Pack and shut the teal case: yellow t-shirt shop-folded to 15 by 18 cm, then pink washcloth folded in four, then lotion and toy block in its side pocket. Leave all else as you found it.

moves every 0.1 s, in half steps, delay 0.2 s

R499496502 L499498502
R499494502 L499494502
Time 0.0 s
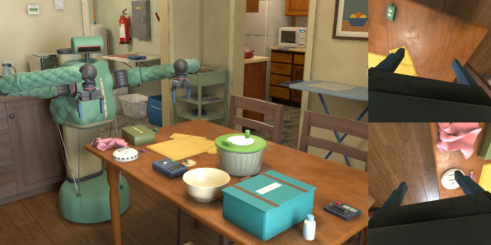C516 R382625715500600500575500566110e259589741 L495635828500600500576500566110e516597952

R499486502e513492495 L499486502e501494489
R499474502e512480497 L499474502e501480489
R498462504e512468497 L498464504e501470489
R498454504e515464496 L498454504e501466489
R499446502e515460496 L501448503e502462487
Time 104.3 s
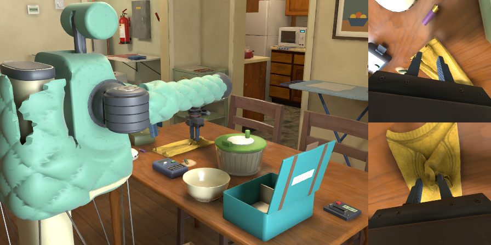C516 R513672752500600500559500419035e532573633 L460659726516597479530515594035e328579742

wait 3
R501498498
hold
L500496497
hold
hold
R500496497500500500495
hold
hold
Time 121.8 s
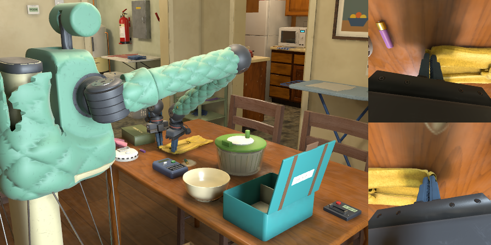C516 R485674712490599510447503415003e548544622 L466674731509599490588497548004e347591782

R511496480 L509496479 B501510500
R511496483 L510498482 B501509500
R510496485e503506497 L510498485500500500504 B501508500
R507498485 L507498488 B501507500
R505498488 L506496489 B501506500
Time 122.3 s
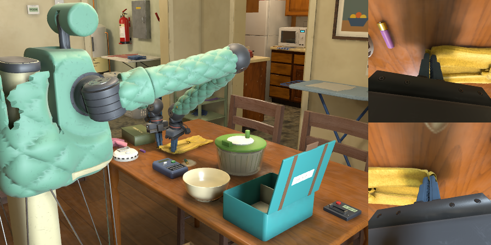C516 R485673712490599510447503415003e547543622 L466674731509599490588497548004e348593787

R503498490 L503496490 B501505500
R504496493
L501498496 B500501500
hold
hold
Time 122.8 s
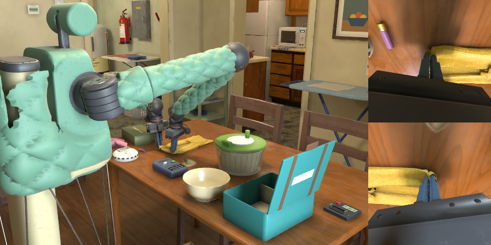C516 R485673712490599510447503415003e546542623 L466674731510599489588497548004e349593788

R500498497
hold
hold
L500496497
hold
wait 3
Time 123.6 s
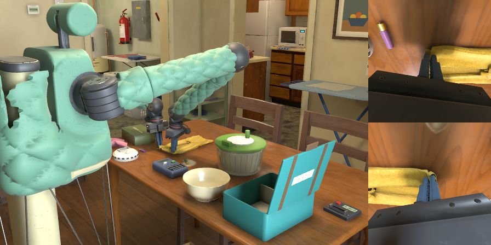C516 R485673712490599510447503415003e546542623 L466673731509599489588497548004e349593788

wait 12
R503490500 L504488501
R509480505500502500500 L509480505500498500500
R515470510500506500500 L515470510500496500500
R520466514500506500500 L518466512500494500500
R522464518500506500500 L521462515502494501500
R523464519499506502500 L523464519502494501500
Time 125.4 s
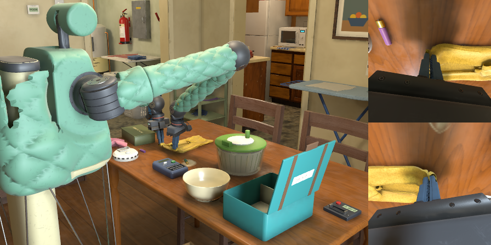C516 R488669714491599510445503417003e547540621 L469669733510599489586497550004e350591789

R523468519500506500500 L525468520500494500500
R526468522500506500500 L527468524500492500500
R528470523500508500500 L527470524500492500500
R529474524499508502500 L528472526499494502500
R528478526499508502500 L529478524499494502500e528492500
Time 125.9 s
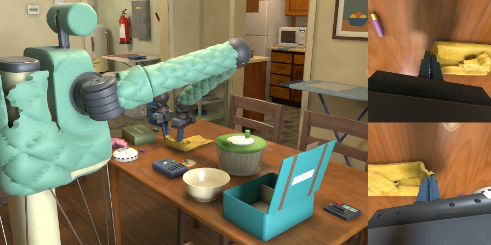C516 R493661719491599510441502420003e547538619 L475661739510599490584497555004e353589789

R528484526497508503500 L531484525497492503500
R529488524496508505500 L528488526498490506500
R531490525494510508500 L530488527495490509500
R532490527492510506500 L531490528492490509500
R531494528491510508500 L532492527492490509500
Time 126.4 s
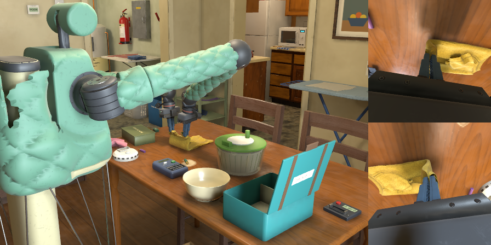C516 R502657728487599507434497425003e548540619 L483657747506599487579503561004e360586789

R530496527492510506500 L530496527494490508500
R528498526492510506500 L529498524494490508500
R529504524492508506500 L527504524494492508500e544504494
R529510524494508508500e490544534 L528508526495492509500
R529514524494508508500 L531514525495492509500
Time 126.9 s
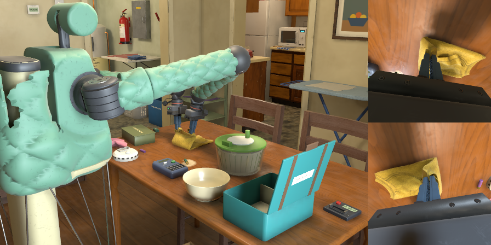C516 R510657735481598500429486431003e547547624 L491657754500598481573513567004e368587788

R529516524492508506500 L529518524495494509500
R528518523492506506500 L527518524494494508500
R527516524492506506500 L527516524494494508500
R527516524492506506500 L527514524494494508500
R528514523492504506500 L528514523495496509500
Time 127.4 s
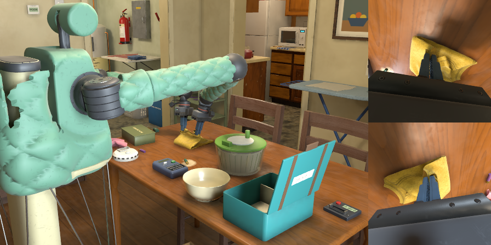C516 R517662742475597495426478437003e545553628 L498662761494597475568522570004e376589787

R528516520492504506500 L528514523495496509500
R528516523492504506500 L526516522495496509500
R523516522493504505500 L523514522496496507500
R522512518495504503500 L519512518496496505500
R514508511497502503500 L514508511497498503500
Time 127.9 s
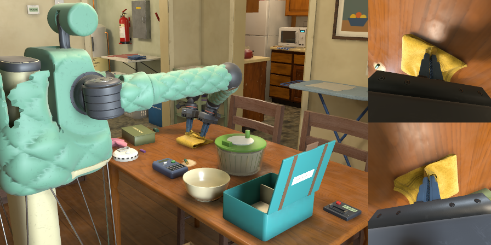C516 R525667749468594489425467442003e540565637 L506667768487594469562532571004e388593783

R509504508497502503500 L509504508497498503500e540510486
R506500502 L506500502e535502490
L503496500e528504492
Le522510492
hold
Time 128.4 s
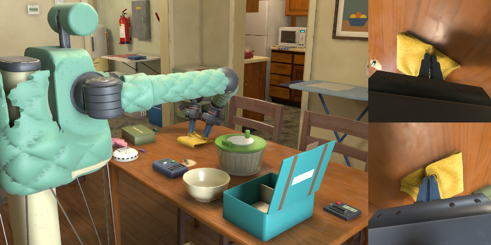C516 R528669752465593487425464444003e539568640 L509669771485593466560535571004e392593782

hold
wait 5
R502498501500498500500 L504498501
R506500505 L509500505500502500500
R512502510500498500500 L512502510
R518504512500498500500 L515502513500504500500
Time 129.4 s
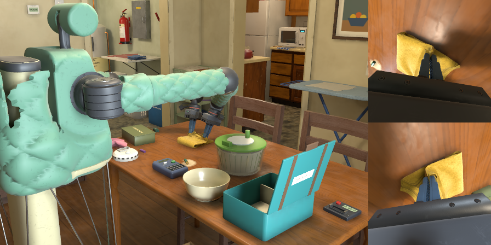C516 R528669752466593487426464443003e538569641 L509669771485593467561535571004e393593782

R520504514503496500500 L516504516501504498500
R518504512503496500500 L517504514501504498500
R517504514503496500500 L517506514501504498500
R515508513 L517506514501504498500
R514508511501496498500 L514508514500504497500
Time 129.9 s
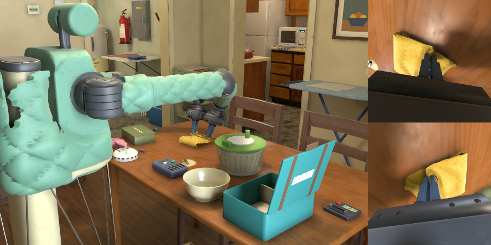C516 R533671756466593487427465441003e535573645 L514671775485593467563535569004e398594780

R512506510 L512506510
R509504508500496500500 L509504505
R506502502502498501500 L507502504501502498500
R504500498
R503498497
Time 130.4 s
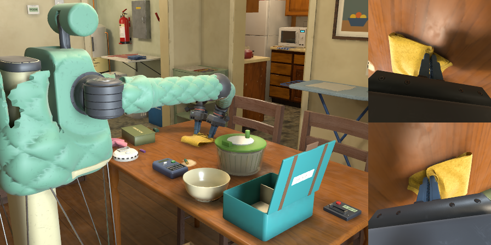C516 R536674760466593487429465439003e532576649 L517673779485593467565535568004e401596778

hold
L498496499
hold
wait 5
R496492492500500500513 L495492493499500502512
R492488488500500500531 L490488490499500502530
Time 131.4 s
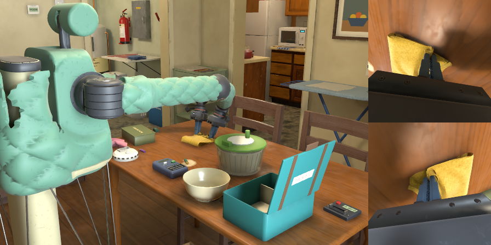C516 R536674760466593487429465438003e532577649 L518674779485593467566534567004e402596778

R486486486 L489486485
R481484485500500500521 L486484483501500498540
R484484484 L486486483501500498523
R489486485 L489488485
R492492491 L492490491e515502494
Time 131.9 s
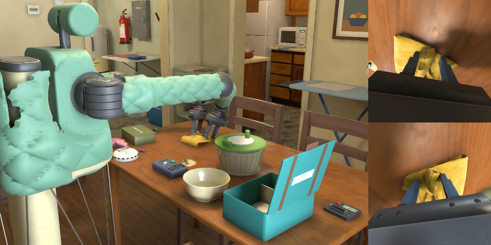C516 R533672757466593487429465439050e534574646 L515671776485593467566534567050e399595779

R497492495 L495490496e521500494
R501484498 L500484500
R506472499 L502474504
R508454499 L502456507
R508446496 L501446506
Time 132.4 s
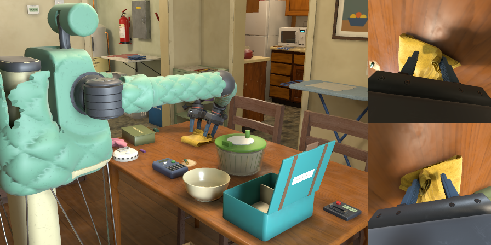C516 R533668757465593487429465439050e536571644 L514668776485593467566534567050e397593780

R505458497 L500458503
hold
L500498497
hold
R500498497501500498500 L498498496500500500497
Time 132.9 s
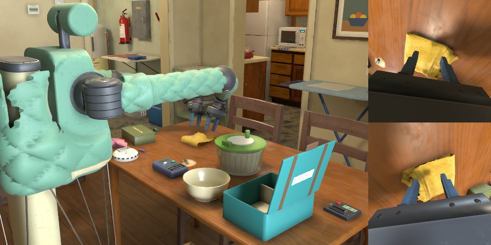C516 R534661757465593487429465439050e536567644 L514661777485593467566534567050e397590781

R494494492505498494500 L495494491504500495497
R489490485510498490495 L490492484508500491500
R481490479516498487500 L482490478513502485500e474496510
R475492474521498484493 L479492472518502478495
R470492473524498481500 L476492470518502476500
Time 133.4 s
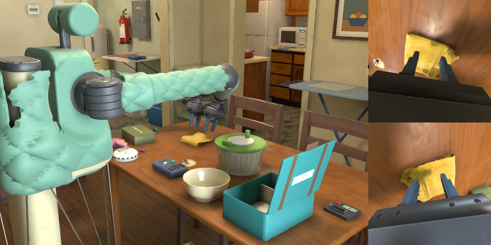C516 R532661755471596493428474436045e540562638 L512660775491595472568527568047e391589783

R470494473524498481497 L474494468518502476497
R467496470524498481500e511464478 L474496468518502476500
R466500469522498479497 L473500467519502477497
R464502468522498479500 L471506466519502477500
R464510468519500480500 L470510465521502478500
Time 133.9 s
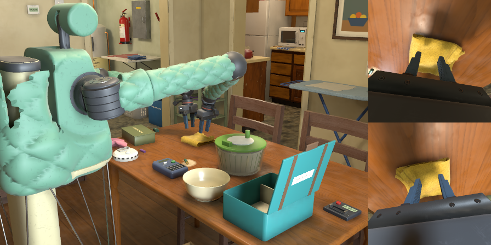C516 R524660748489599513427501432037e545547627 L506660767512599488572499569036e374588787

R467514468518500481500 L471514466518500481500
R469514472516500484497e497496503 L474514471516500484500
R476514475513500487500e507516495 L481514476511500486500
R484510482509500492500e508526496 L487510481508500491497
R490504490504500495500e506522499 L492504488504500495500
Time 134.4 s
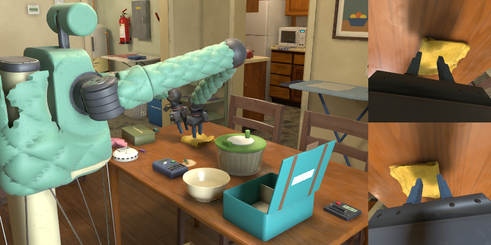C516 R515664741505596528429523433034e544539625 L499664760529596503571477567036e362590788

hold
hold
hold
L500496497
hold
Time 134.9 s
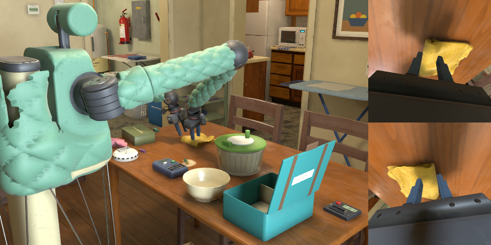C516 R514665740507595530430526434034e545540624 L498665758531595505570474567033e361591788

hold
R501502498500498500500e505530504 L501504498502504501500
R500510500500494500500e510546500 L500510500502506501500e514502499
R500520500498490499500e510556503 L502518501500508503500
R502522501498488499500e508556506 L502522501500512503500
R502524501497490500500e505550507 L502524501502512504500
